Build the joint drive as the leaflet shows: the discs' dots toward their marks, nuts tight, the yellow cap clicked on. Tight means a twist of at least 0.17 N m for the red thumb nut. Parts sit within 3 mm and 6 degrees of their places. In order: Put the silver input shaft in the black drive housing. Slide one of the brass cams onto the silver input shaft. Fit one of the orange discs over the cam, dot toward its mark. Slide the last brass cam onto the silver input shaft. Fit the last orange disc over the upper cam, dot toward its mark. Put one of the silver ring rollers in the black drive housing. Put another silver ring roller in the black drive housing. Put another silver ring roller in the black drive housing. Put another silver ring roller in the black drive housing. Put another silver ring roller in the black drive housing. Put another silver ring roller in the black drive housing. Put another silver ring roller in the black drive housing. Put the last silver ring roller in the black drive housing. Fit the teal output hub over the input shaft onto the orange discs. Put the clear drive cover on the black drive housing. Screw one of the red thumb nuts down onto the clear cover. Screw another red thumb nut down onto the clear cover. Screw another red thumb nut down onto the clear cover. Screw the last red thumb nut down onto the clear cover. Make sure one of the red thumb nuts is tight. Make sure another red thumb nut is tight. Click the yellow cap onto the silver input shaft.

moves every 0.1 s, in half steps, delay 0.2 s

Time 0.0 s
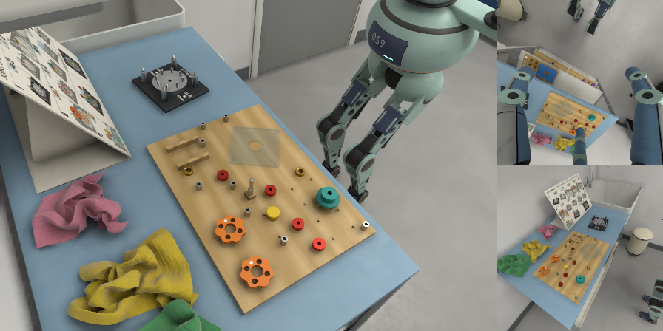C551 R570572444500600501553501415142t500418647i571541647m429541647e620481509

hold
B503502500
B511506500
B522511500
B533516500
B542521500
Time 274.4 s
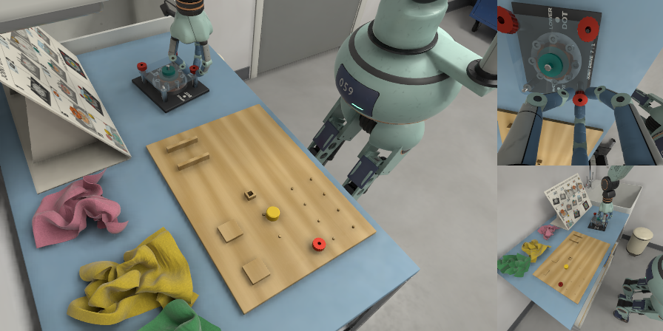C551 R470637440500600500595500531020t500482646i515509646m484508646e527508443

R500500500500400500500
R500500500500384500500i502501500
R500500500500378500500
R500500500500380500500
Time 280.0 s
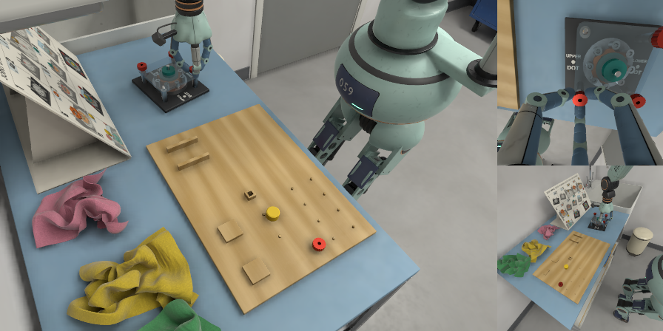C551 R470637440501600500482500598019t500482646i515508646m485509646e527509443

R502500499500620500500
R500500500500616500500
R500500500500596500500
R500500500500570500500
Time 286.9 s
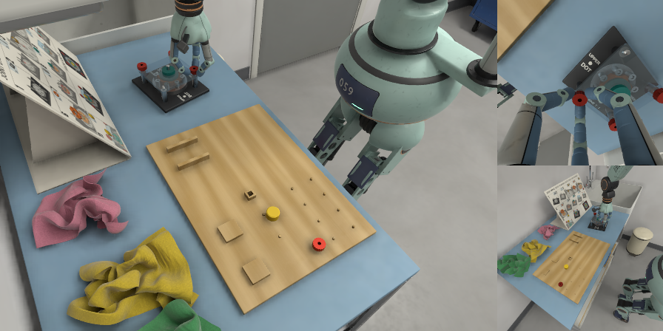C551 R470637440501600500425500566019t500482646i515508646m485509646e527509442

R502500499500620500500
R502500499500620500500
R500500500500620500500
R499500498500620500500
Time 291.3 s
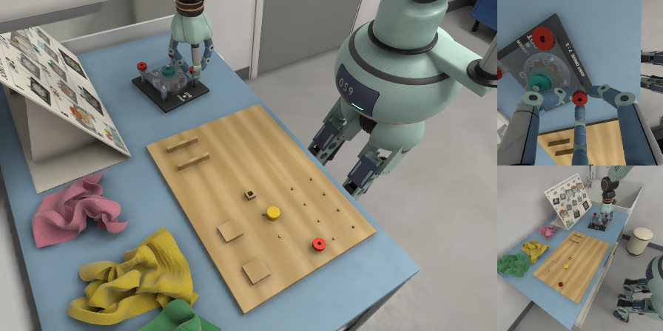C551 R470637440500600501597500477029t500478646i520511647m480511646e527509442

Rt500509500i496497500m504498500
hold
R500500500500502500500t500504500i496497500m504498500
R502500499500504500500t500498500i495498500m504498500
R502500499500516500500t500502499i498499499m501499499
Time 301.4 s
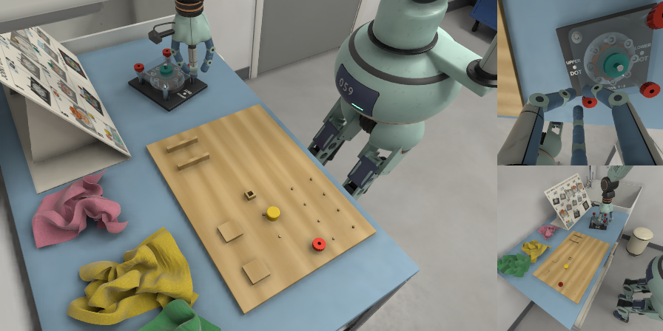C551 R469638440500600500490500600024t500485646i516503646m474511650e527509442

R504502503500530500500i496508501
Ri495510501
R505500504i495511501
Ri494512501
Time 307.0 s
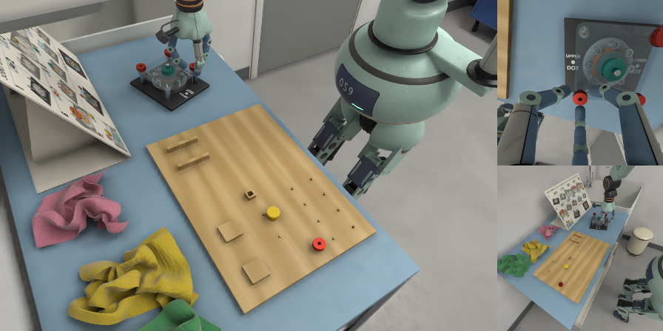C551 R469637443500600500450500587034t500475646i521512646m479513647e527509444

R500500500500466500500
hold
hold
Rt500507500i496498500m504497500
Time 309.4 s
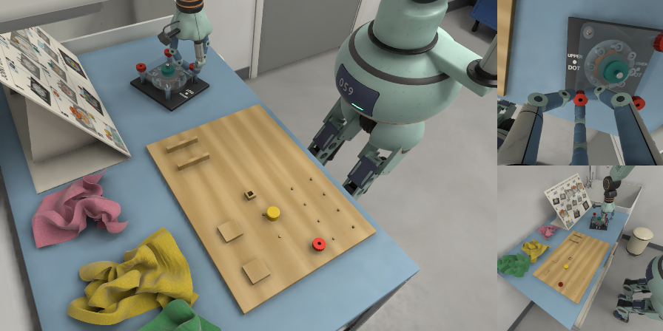C551 R469637443500600500460500592017t500484646i515508645m485508646e526509444

R500500500500548500500t500513493i481493489m518490489
Rt500512495i483494491m517491491
Rt500510495i484495492m515491492
hold
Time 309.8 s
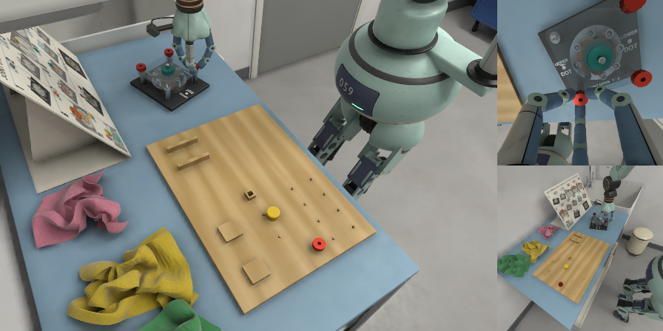C551 R469637443500600500503500600018t500484645i515508646m485509646e526509444

R500500500500506500500
R501500502500534500500
R501500502500564500500
R500500500500578500500
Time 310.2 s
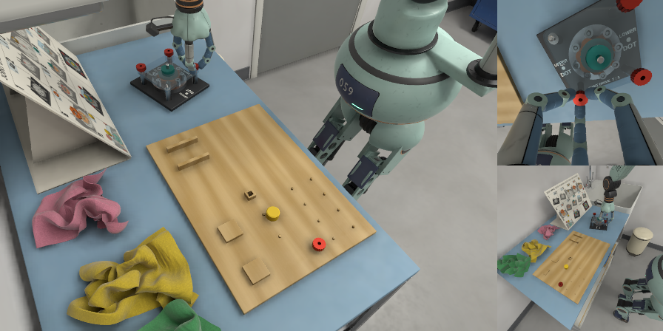C551 R469637443500600500508500600018t500484645i515508646m485509646e526509444

R500500500500576500500t500513494i482493491m518491490
R500500500500548500500t500514493i480492489m520490488
R500500500500518500500t500516492i478491487m522489486
Rt500513494i481493490m519490489
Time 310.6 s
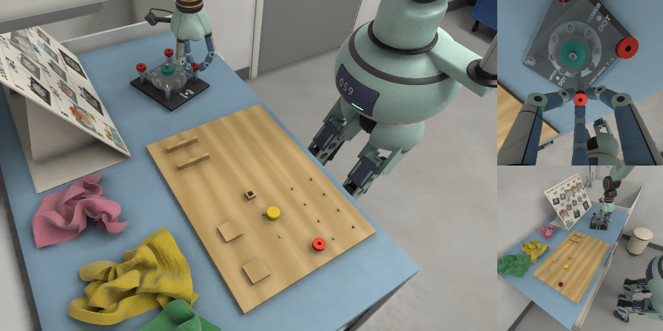C551 R469637443500600500557500582018t500484645i515508646m485509646e526509444

Rt500510495i484495492m516492491
R501500502500504500500
R501500502500534500500
R500500500500564500500
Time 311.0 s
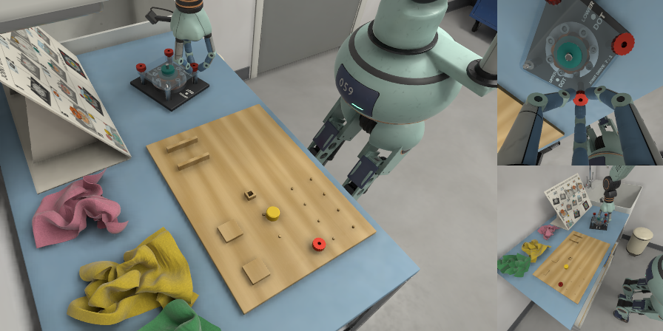C551 R469637443500600500560500580018t500484645i515508646m485509646e526509444

R500500500500578500500t500512494i482494490m518491490
R500500500500576500500t500514493i480492489m520490488
R500500500500548500500t500516492i478491487m522488486
hold
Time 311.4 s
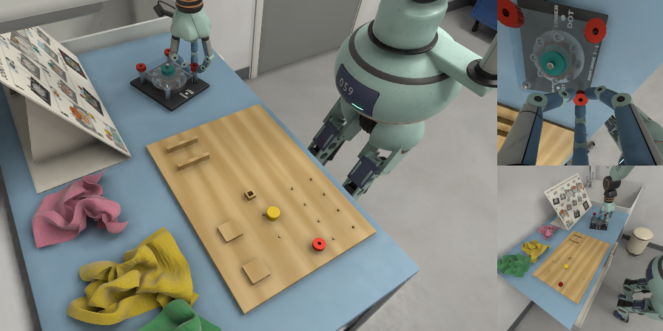C551 R469637443500600500590500544018t500484645i515508646m485509646e526509444

Rt500510495i484495492m516492491
R503500501500500500500
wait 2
Rt500512495i482495491m517492491
Rt500513493i480494489m519491489
Rt500515492i478492487m521489487
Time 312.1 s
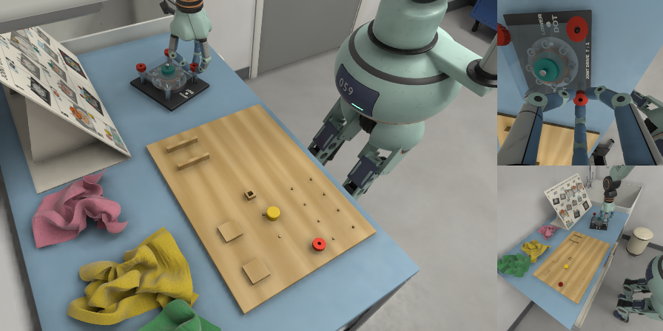C551 R469637444500600500595500531017t500484645i515508646m485509646e526509444

Rt500516492i477492487m522489487
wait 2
Rt500510496i486495493m514493493
Rt500502499i497499499m503499499
Rt500498500i501501500m499501500
R502500499500496500500t500496500i503502500m497502500
R500500500500488500500t500496500i503502500m496502500
R500498500500472500500m497502500
R500498500500436500500t500498500
R500500500500400500500t500498500i502501500m498501500
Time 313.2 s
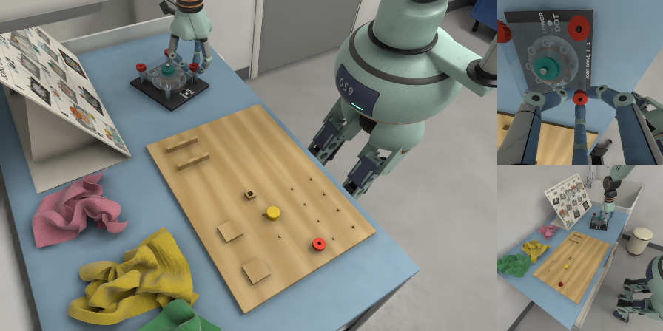C551 R469637444500600500594500535024t500480646i518510646m483511646e526509444

R500500500500384500500t500498500
R500500500500382500500i502501500
R500500500500382500500t500499500
R500500500500380500500
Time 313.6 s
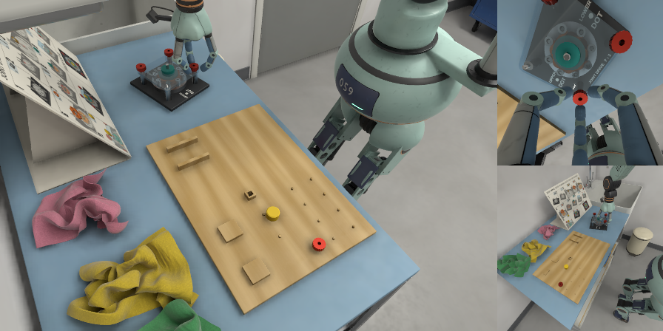C551 R469637444500600500553500585030t500478646i520511646m480512646e526509444

R500500500500380500500
R500500500500380500500
R500500500500380500500
R500500500500382500500
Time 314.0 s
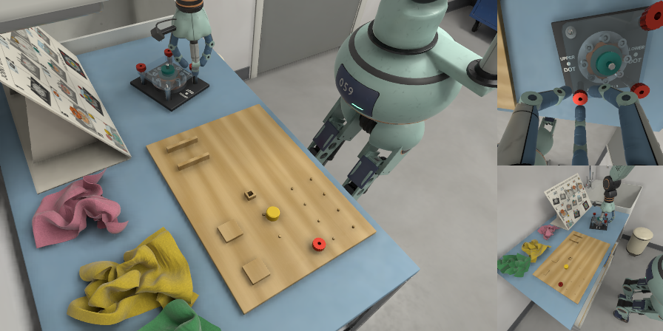C551 R469637444500600500467500594031t500477646i521511646m479512646e526509444

R500500500500382500500
R500500500500380500500
R500500500500380500500
R498500501500380500500
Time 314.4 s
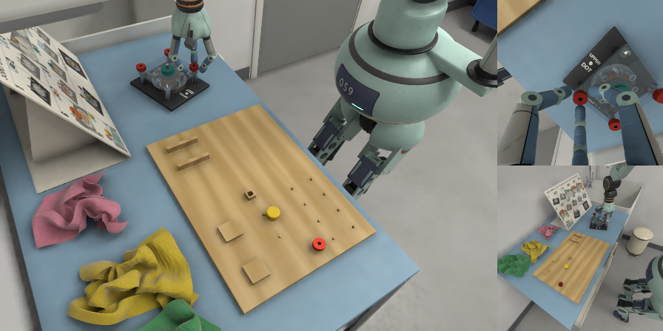C551 R469637444500600500406500533031t500477646i521511646m479512646e527509444

R498500501500380500500
R500500500500380500500
R502500499500378500500
R500500500500384500500
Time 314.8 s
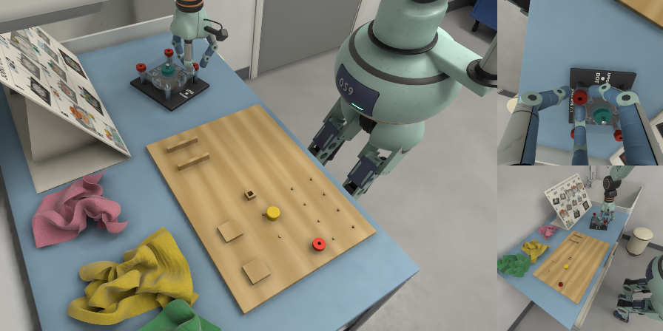C551 R469637444500600500415500448031t500477646i521511646m479512646e526509444

R500500500502406499500
R500500500502432499500
R500500500500464500500
hold
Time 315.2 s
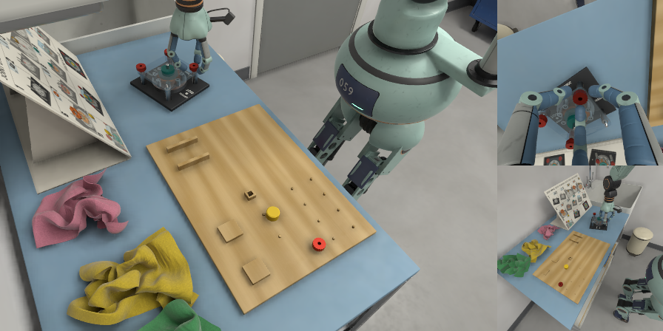C551 R469637444501600500481500402031t500477646i521511646m479512646e526509444

R500500500500498500500
hold
hold
R499502498500502500500t500504500i497499500m504497500
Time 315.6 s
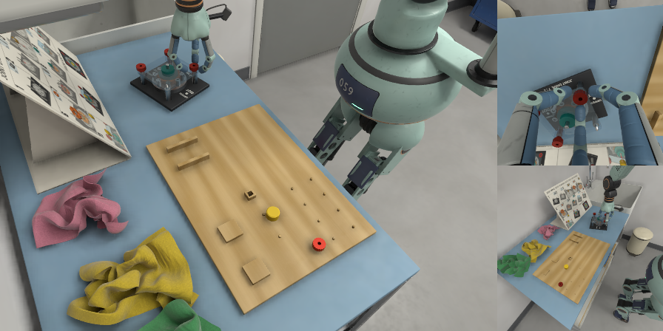C551 R469637444501600500497500400031t500477646i521511646m479512646e526509444

hold
hold
R500500500500502500500t500504500i497498500m504498500
Rt500504500i497498500m504498500
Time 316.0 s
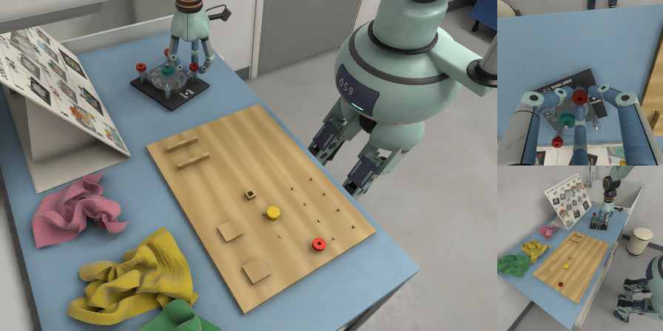C551 R469637443501600500497500400027t500479646i519511646m482511647e526509444

R500500500500504500500t500499500
R500500500500514500500i499500500m501500500
R502500499500528500500t500507497i492496496m508495495
R502500499500546500500t500515494i484491491m517490490
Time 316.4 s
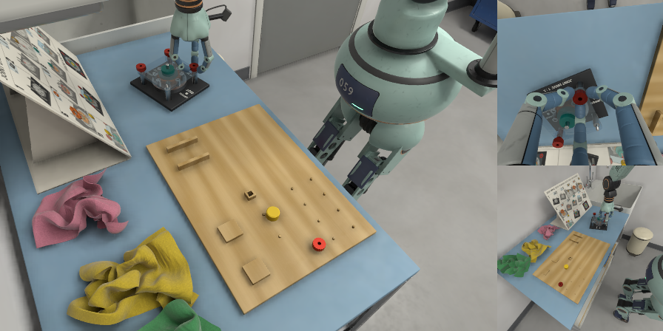C551 R469637443501600500495501400021t500481647i517510646m485509647e526509444

R500500500500558500500t500517492i482490489m519488487
R500500500500564500500t500514494i486492492m516490490
R502500499500560500500t500515493i484490491m518489489
R502498499500538500500t500516492i483490489m518488488
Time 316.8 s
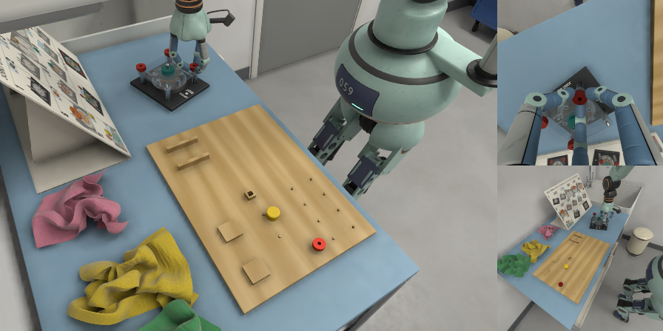C551 R469637443501600501464501407018t500482646i515509645m487508646e526509444

Rt500518491i481488488m520487487
hold
hold
R501500497500534500500
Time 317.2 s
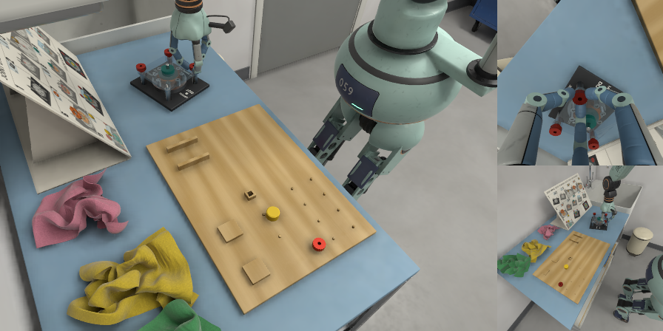C551 R469637444501600501439501421017t500483646i515509645m487509646e526509444

R501500497500568500500
R501498497500580500500
R501498497498576501500
R501498497498546501500
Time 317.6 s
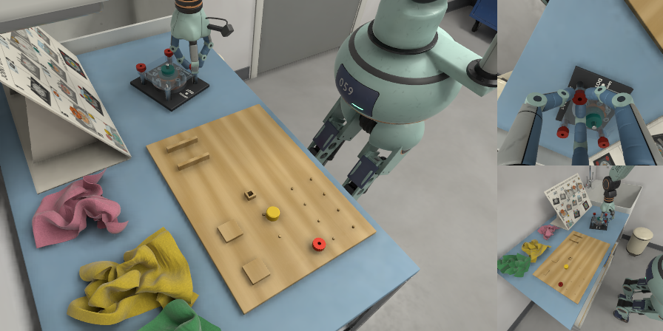C551 R469638444501600501421501438017t500483646i515508645m487509646e526509444

R501498497500518500500
Ri480490489m519485487
hold
R501500497500504500500
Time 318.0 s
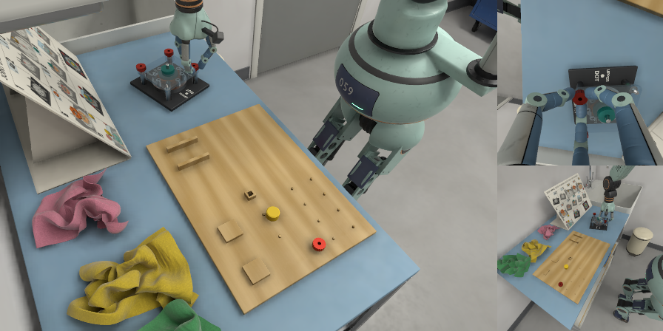C551 R469637444501600500404501470017t500483646i515508645m488510646e526509444

R501500497500532500500
R500498496500564500500
R500498496500578500500i479491488m518483487
R499500498500576500500
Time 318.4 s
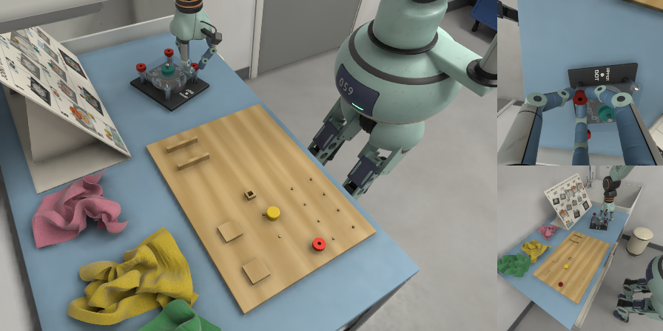C551 R469638444501600501402501480017t500483646i515508645m488510646e526509444

R500500500498548501500i480496489m516479486
R500498500499518503500
Ri479498489m514477486
hold
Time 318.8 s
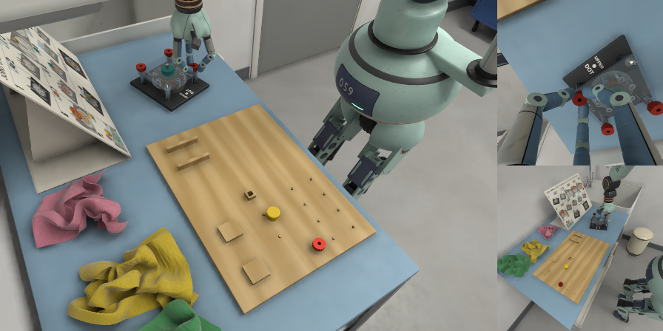C551 R469638443501600500404501529017t500483646i515504645m489513646e526509444

Rt500518490i478499489m514476486
hold
Ri478500489m513475486
hold
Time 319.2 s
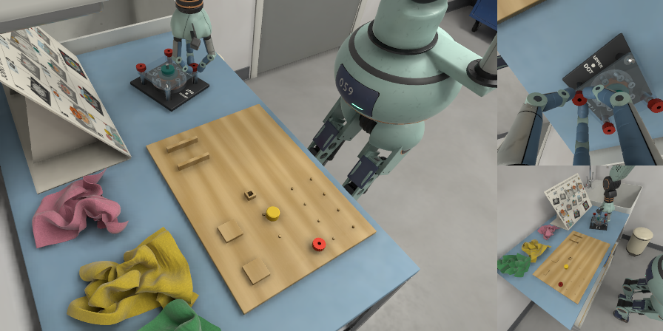C551 R469637443500600500405500530017t500483646i515505645m489512646e526509444

hold
R500498500500524500500i479500490m514475486
R501496502500544500500
R501496502500534500500i479500490m514474485
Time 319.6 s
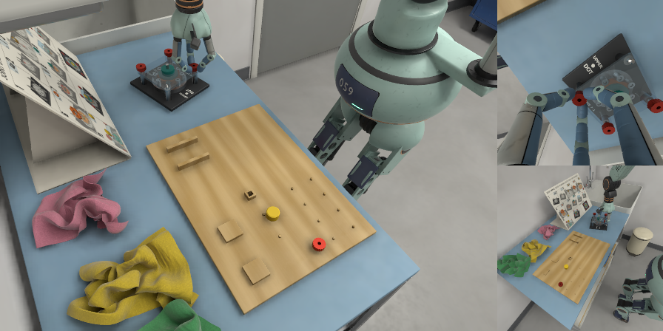C551 R469637443500600500405500530017t500483646i514506645m488511646e526509444

hold
hold
R502498499500526500500i479501490m513473485
R502496499500544500500
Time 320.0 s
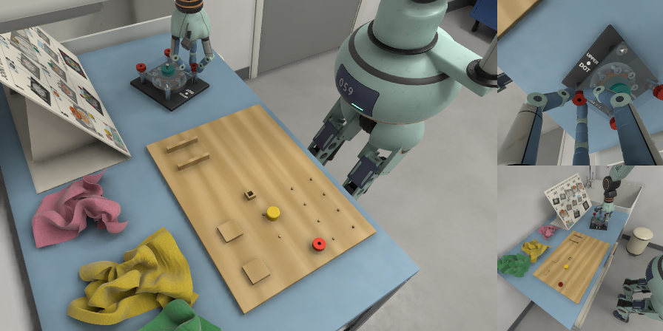C551 R469637443500600501413500549017t500483646i514507645m488511646e526509444

R501496502499534498500
hold
R502496499500504500500
hold
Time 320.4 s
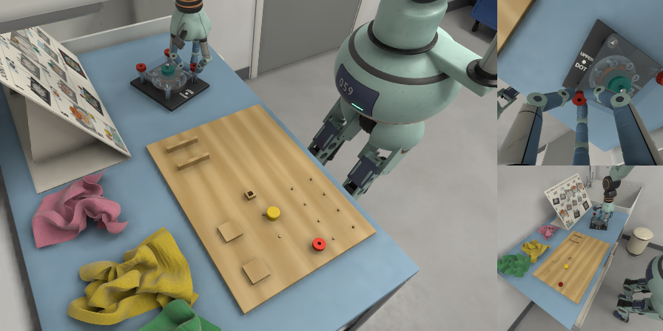C551 R469637443501600500424500565017t500483646i514507645m488512646e526509444

Ri480502491
Rt500514493i486498494m513480489
Rt500505498i494501498m504494497
Rt500499500i501501500m499500500
Rt500497500i502502500m497501500
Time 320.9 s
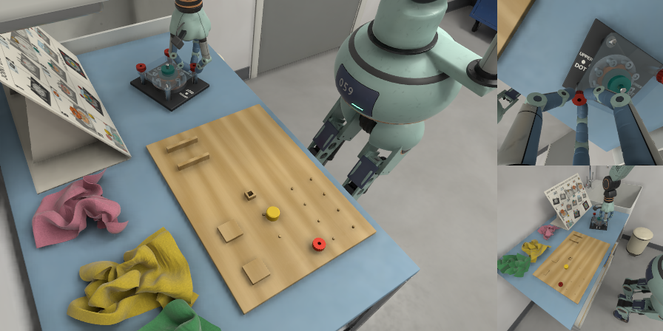C551 R469637443500600500425500566017t500483646i514507645m488512646e526509444

Rt500495500i504503500m495501500
R501500502t500493500i505504500m492500500
Rt500495501i505504501m492499500
Rm495499500
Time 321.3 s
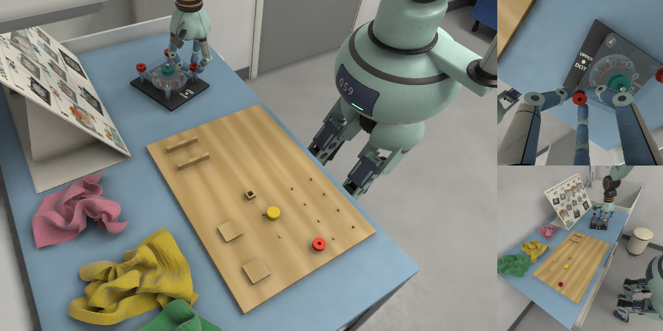C551 R469637443500600500425500566025t500479646i517509646m484514647e527509444

Rm498499500
hold
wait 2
R500484500t500499500i501501500m499500500
R503468494500496500500
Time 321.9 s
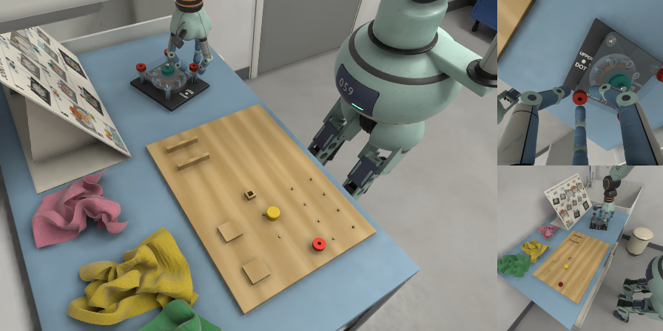C551 R469637443501600500425500567034t500475647i521512646m478513647e526509444

R518464470500486500500
R533472442500474500500
R546488419500464500500
R552502410500458500500
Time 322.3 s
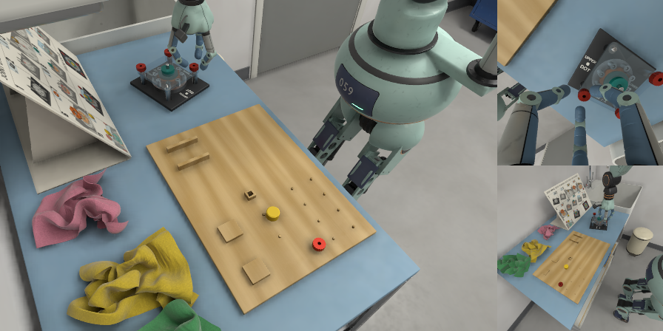C551 R472631439500600500421500561036t500474647i522513647m478513647e530505443

R553508407500456500500
R555510408499456498500
R555510408499456498500
R553510407499456498500
